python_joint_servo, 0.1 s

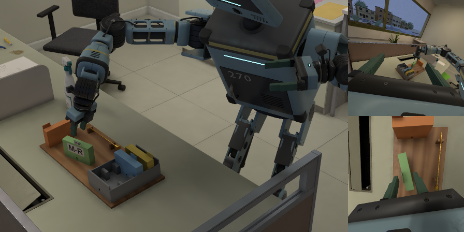R joints 135 54 -119 83 -98 83 120, 565 -480 150, -1 -36 -93, -100 1 0, 39. L joints 61 66 6 136 -74 45 3, 427 209 484, 53 -84 -7, -84 -54 8, 110. Torso joints 351. Base. Camera 1651 731 1164, -69 -49 -52, -56 83 -4
right.servo_j([2.348, 0.944, -2.079, 1.452, -1.717, 1.455, 2.096])
right.gripper.move(0.039)
left.servo_j([1.065, 1.156, 0.102, 2.372, -1.300, 0.781, 0.047])
left.gripper.move(0.110)
torso.move(0.351)
base.move(0.000, 0.000, 0.000)

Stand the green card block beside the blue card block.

right.servo_j([2.338, 0.952, -2.110, 1.420, -1.720, 1.406, 2.055])
left.servo_j([1.062, 1.155, 0.103, 2.372, -1.300, 0.781, 0.046])
